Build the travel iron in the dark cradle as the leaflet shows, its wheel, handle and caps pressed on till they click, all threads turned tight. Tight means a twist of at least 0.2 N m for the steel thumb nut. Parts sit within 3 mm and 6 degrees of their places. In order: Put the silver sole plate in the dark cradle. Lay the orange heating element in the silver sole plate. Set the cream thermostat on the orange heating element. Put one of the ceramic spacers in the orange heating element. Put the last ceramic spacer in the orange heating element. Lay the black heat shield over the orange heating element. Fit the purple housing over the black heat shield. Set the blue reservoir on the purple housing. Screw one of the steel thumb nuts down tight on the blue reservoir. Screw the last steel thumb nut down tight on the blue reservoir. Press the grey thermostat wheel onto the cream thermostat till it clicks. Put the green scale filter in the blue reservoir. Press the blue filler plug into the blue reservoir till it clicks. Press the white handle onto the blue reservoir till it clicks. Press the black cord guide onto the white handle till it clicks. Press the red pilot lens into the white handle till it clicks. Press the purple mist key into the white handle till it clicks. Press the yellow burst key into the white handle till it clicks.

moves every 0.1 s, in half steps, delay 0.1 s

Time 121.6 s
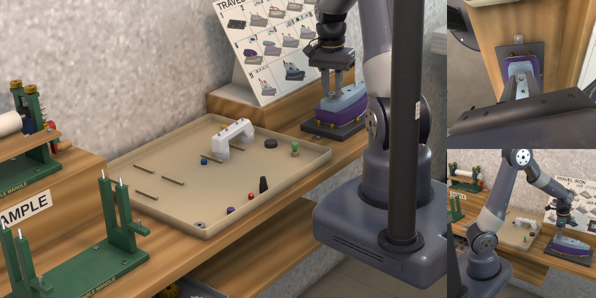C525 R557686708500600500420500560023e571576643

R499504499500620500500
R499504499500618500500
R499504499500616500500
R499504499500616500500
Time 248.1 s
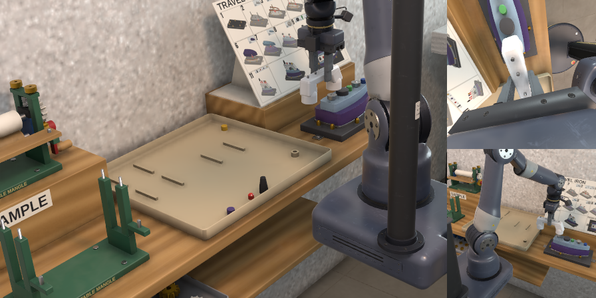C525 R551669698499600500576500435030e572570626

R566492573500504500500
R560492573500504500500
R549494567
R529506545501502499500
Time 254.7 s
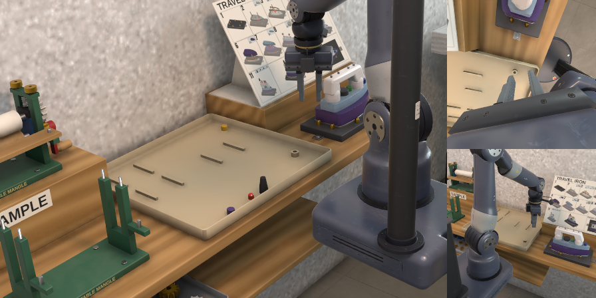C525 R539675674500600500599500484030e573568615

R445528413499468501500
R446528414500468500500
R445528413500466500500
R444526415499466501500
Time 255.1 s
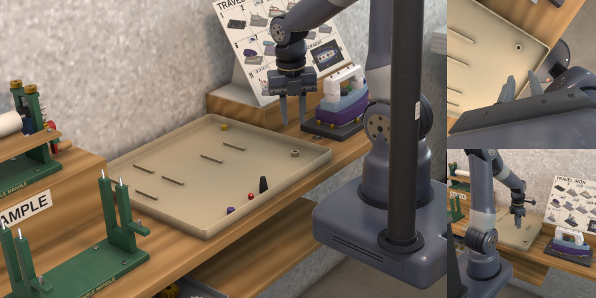C525 R527681655501600501600499509030e573568610

R444526415499468501500
R444528412499468501500
R447528417497470500500
R448526422497470500500
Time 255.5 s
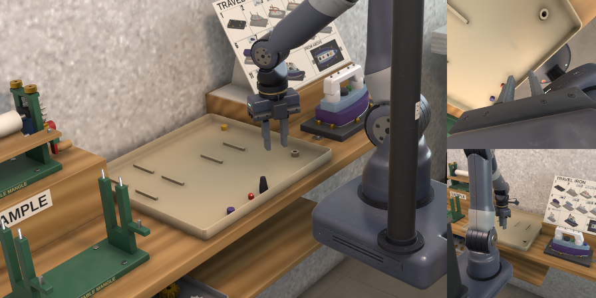C525 R515688635501600501594499533030e569568609

R460524441499476501500
R477524466499486501500
R490520487
R497510497
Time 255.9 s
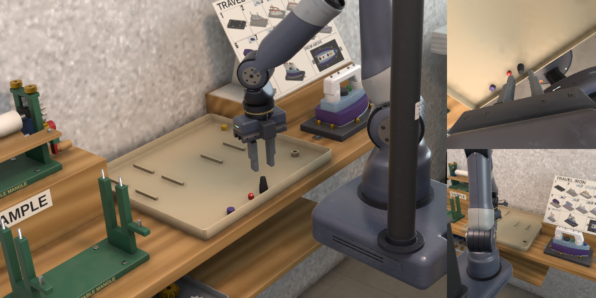C525 R508693624501600500588499547030e560569609

R500502500499500501500
hold
hold
hold
hold
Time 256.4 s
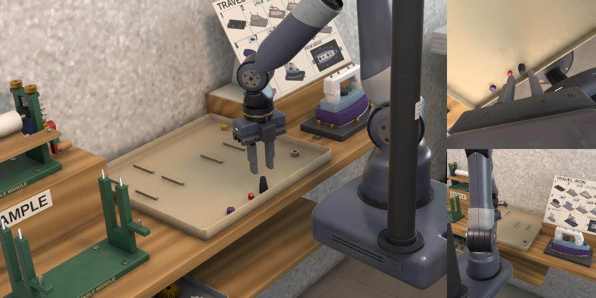C525 R508694624500600500588500547030e559570610

R503500503
hold
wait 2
R501510501
R504522501
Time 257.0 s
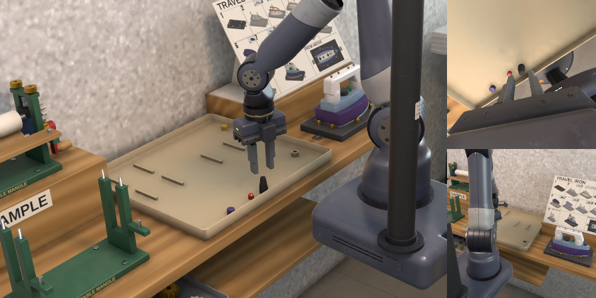C525 R508694625500600500588500547030e559570610

R503534500
R503542500
R503540500
R501528501
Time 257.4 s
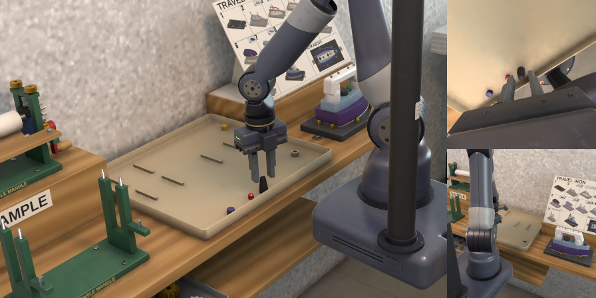C525 R508701625500600500588500547030e552571612

R501520501
R501516501
R500510500
hold
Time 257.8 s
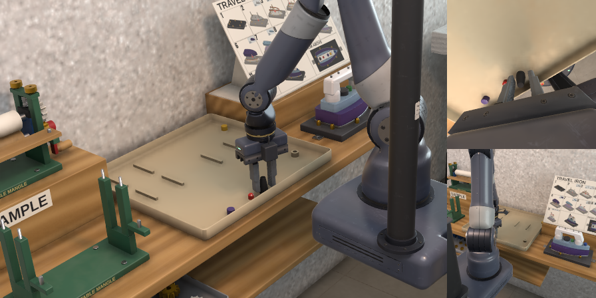C525 R508706625500600500588500547030e547573613

hold
R501500501500500500479
hold
hold
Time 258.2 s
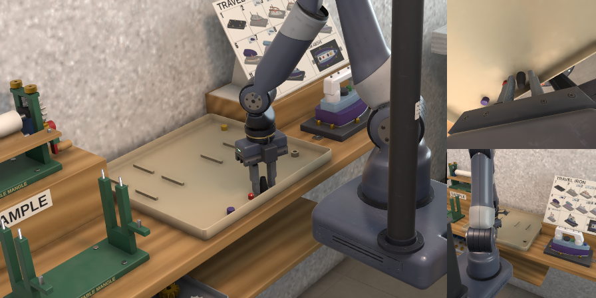C525 R508707625500600500588500547027e546574614

hold
hold
hold
R503482500
R503462503
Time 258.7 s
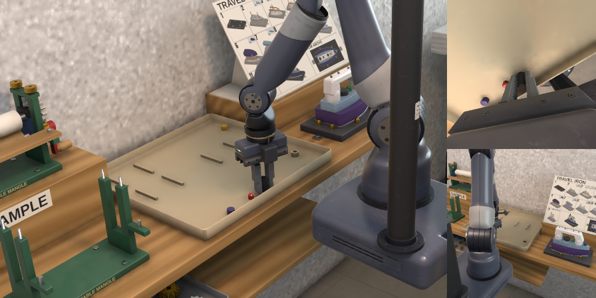C525 R508707625500600500588500547019e546574614

R510444515
R520436531
R536442557500498500500
R549454579
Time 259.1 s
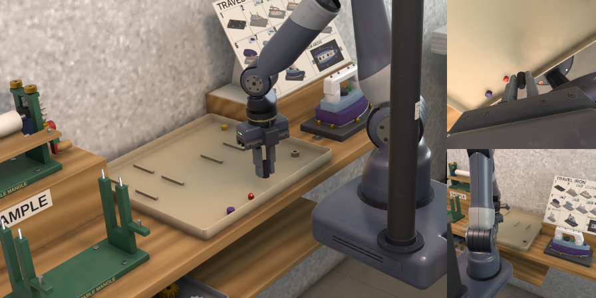C525 R510696628500600499588500547019e558570611

R555460590501498499500
R555462593501496499500
R556462594
R558460595501496499500
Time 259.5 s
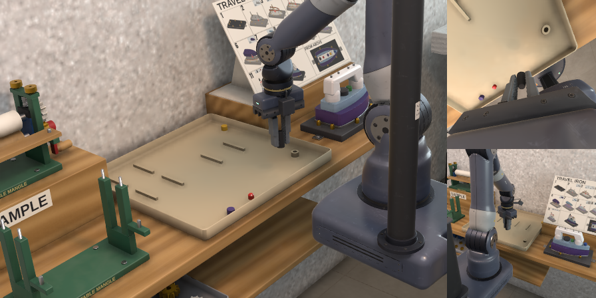C525 R521686646500600499587501549019e569568611

R558460595
R556462594501498499500
R556462594501498499500
R556462594501496499500
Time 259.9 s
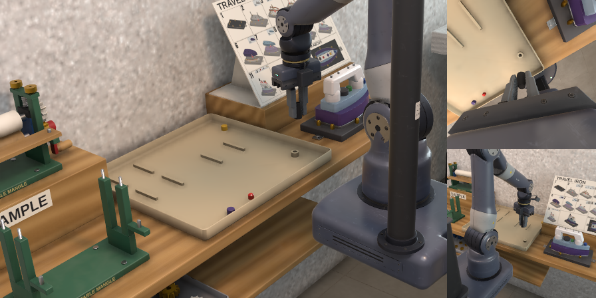C525 R533678666499600499586501550019e573568613

R556464594
R554462594501498499500
R555462595501498499500
R555464593500496500500
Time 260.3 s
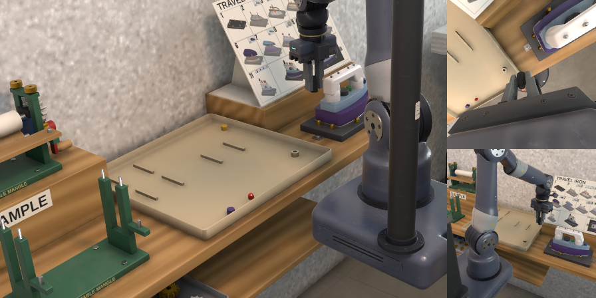C525 R545669687499600500585501552019e573569619

R551470583
R542482569501498499500
R526504542
R510522518
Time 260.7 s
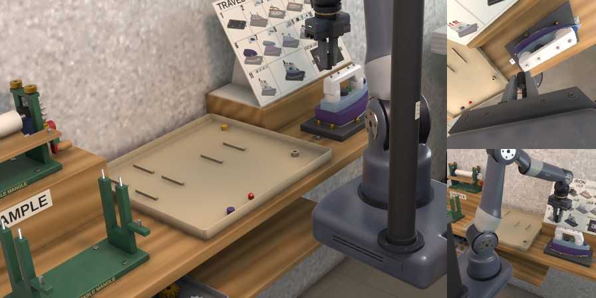C525 R555663705499600500584501554019e573571629

R503518506
hold
hold
hold
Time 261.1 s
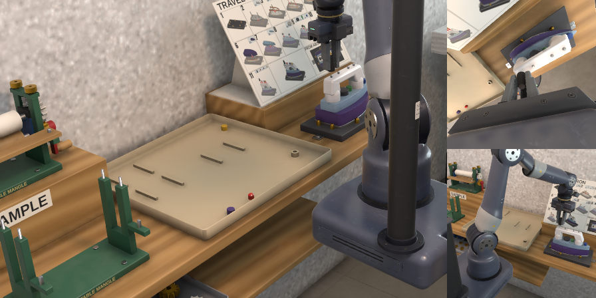C525 R557666708500600500584500554019e573572633

hold
hold
R500500497
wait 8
R500506500
R500514500
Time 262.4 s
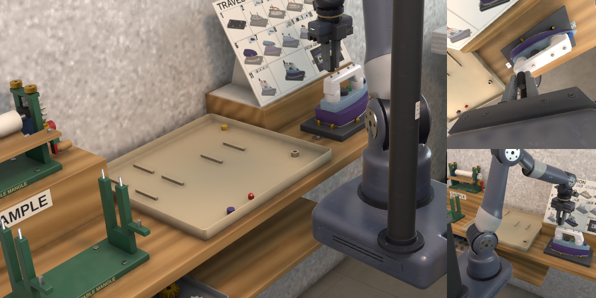C525 R556666707500600500584500554019e573572632

R501516499
R501516499
R501514499
R500512500
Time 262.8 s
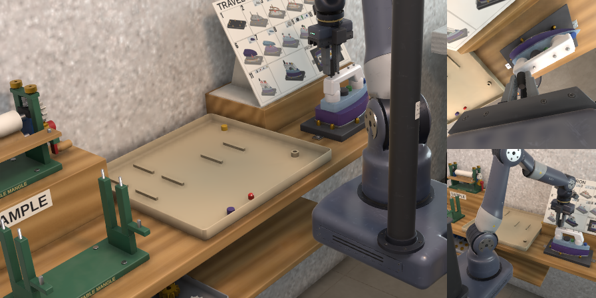C525 R557670707500600500584500554019e573572634

R500506500
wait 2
R500510500
R500514500
R500518500
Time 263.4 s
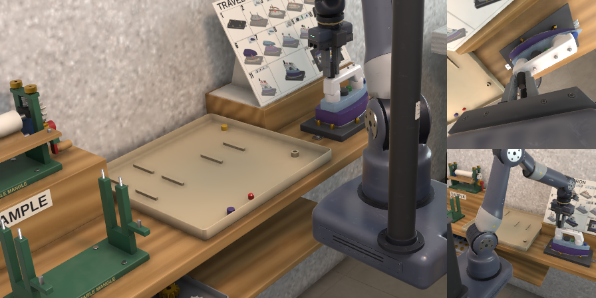C525 R556671707500600500584500554019e573573634

R500520500
R500524500
R500528500
R500530500
